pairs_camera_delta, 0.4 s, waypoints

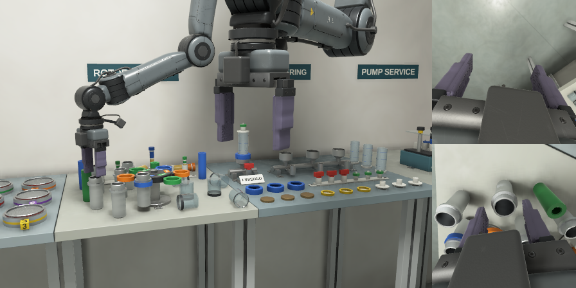R -353 76 1155, 1 98 18, -74 -11 66, 56. L 53 -11 583, 0 98 18, -72 -12 68, 94. Base. Camera 394, 0 -98 -18

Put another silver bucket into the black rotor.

R: position x=+0 y=+9 z=+3 rotation rx=+0.0 ry=+0.4 rz=+0.2 | L: position x=+0 y=+0 z=+0 | base forward=+0 left=+0 turn_left=+0.0
